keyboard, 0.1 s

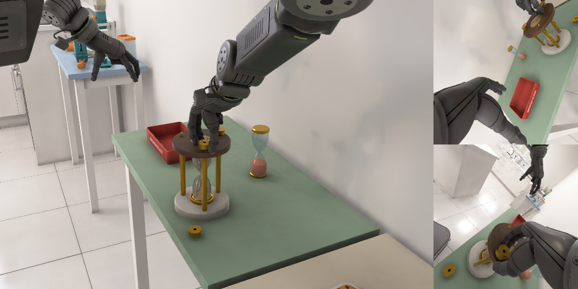R -18 359 773, 1 100 -2, -55 2 84, 35, tips 13 15 105, 20 62 105, 5 63 105, -9 34 52, -19 33 48. L -243 304 1027, -3 95 31, -100 0 -9, 81, tips 13 11 103, 20 -89 104, 5 -89 105, -8 -34 56, -18 -32 50. Base. Camera 533, 0 42 91, 100 -1 0

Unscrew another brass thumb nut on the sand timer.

R> e8 x1
